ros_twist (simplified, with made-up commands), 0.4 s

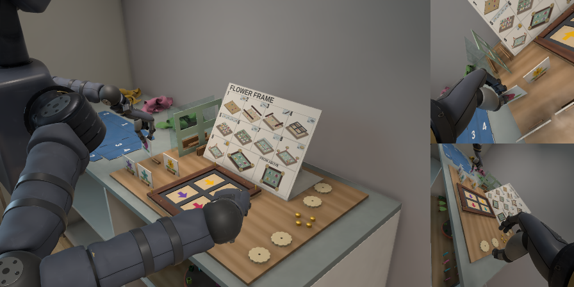R 293 -431 206, 37 17 -91, 61 69 38, 48, tips 15 15 125, 23 78 126, 6 78 125, -10 40 66, -21 39 60. L 490 245 120, -1 0 -100, -99 13 1, 0, tips 15 -39 124, 24 -52 125, 6 -53 125, -9 -40 59, -21 -40 54. Base. Camera -170 -944 748, 58 69 -44, 75 -66 -5

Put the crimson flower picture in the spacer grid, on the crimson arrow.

right_twist: {linear: {x: 0.000, y: 0.000, z: 0.000}, angular: {x: 0.00, y: 0.00, z: 0.00}}
right_gripper: {position: 0.048}
right_thumb: {thumb_x: 0.000, thumb_y: 0.000, thumb_z: 0.000}
right_index: {index_x: 0.000, index_y: 0.000, index_z: 0.000}
right_middle: {middle_x: 0.000, middle_y: 0.000, middle_z: 0.000}
right_ring: {ring_x: 0.000, ring_y: 0.000, ring_z: 0.000}
right_little: {little_x: 0.000, little_y: 0.000, little_z: 0.000}
left_twist: {linear: {x: -0.095, y: -0.060, z: 0.080}, angular: {x: 0.03, y: 0.12, z: -0.66}}
left_gripper: {position: 0.000}
left_thumb: {thumb_x: 0.000, thumb_y: 0.000, thumb_z: 0.000}
left_index: {index_x: 0.000, index_y: 0.000, index_z: 0.000}
left_middle: {middle_x: 0.000, middle_y: 0.000, middle_z: 0.000}
left_ring: {ring_x: -0.002, ring_y: -0.004, ring_z: -0.005}
left_little: {little_x: -0.001, little_y: -0.002, little_z: -0.003}
cmd_vel: {linear: {x: 0.000, y: 0.000}, angular: {z: 0.000}}
